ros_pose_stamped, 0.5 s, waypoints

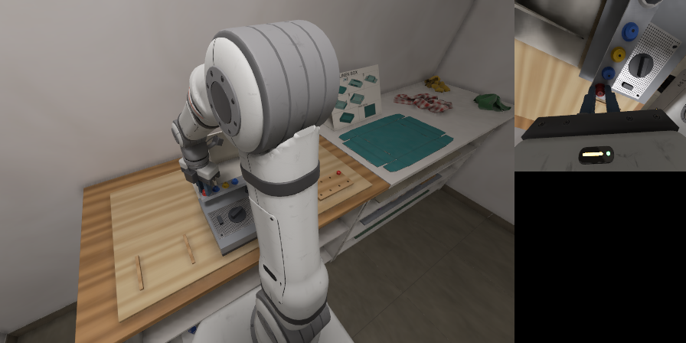R 467 44 156, 1 0 -100, -86 -51 -1, 17. Base. Camera -4 110 660, 64 -35 -69, -48 -88 0
pose: {position: {x: 0.4667, y: 0.0444, z: 0.1558}, orientation: {x: -0.869, y: 0.495, z: -0.005, w: 0.002}}
gripper: {position: 0.0166}
base: {forward: 0.0000, left: 0.0000, turn_left: 0.000}

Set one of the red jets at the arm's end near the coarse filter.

pose: {position: {x: 0.4667, y: 0.0444, z: 0.1538}, orientation: {x: -0.869, y: 0.495, z: -0.007, w: 0.000}}
gripper: {position: 0.0316}
